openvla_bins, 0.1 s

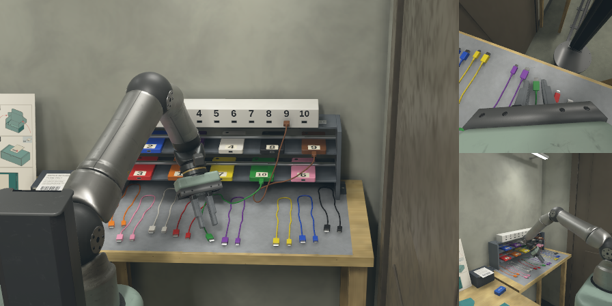R -54 174 1923, 26 94 -20, -92 19 -33, 23. Camera 978, -3 -91 -40

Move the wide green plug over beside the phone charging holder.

128 131 129 129 132 130 53
